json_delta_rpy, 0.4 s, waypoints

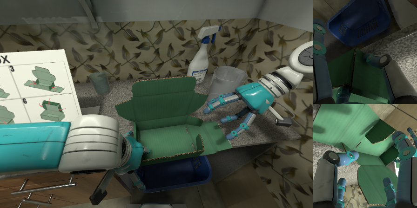R 379 -191 104, -6 62 -78, -6 78 62, 70, tips 0 -23 123, 62 0 126, 0 60 126, -62 0 127. L 294 62 18, 27 -13 -95, -28 94 -21, 6, tips 0 6 123, 79 0 120, 0 -14 120, -79 0 121. Base. Head 0 45. Camera 157 0 383, 71 0 -71, 0 -100 0

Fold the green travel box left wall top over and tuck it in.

{"right": {"position": {"x": -0.5, "y": 4.0, "z": -6.2}, "rotation": {"roll": 0.5, "pitch": 0.0, "yaw": 0.5}, "grip": 0.66, "index": {"index_x": 28.7, "index_y": 0.0, "index_z": -13.5}, "middle": {"middle_x": 0.0, "middle_y": 13.3, "middle_z": -2.8}, "ring": {"ring_x": -20.2, "ring_y": 0.0, "ring_z": -8.4}}, "left": {"position": {"x": 0.2, "y": 0.0, "z": -0.2}, "grip": 0.00, "thumb": {"thumb_x": 0.0, "thumb_y": -3.9, "thumb_z": -1.9}, "index": {"index_x": -0.5, "index_y": 0.0, "index_z": 0.0}, "middle": {"middle_x": 0.0, "middle_y": 6.3, "middle_z": -3.5}, "ring": {"ring_x": 0.1, "ring_y": 0.0, "ring_z": 0.1}}, "base": {"forward": -0.1, "left": 0.0, "turn_left": 0.0}}
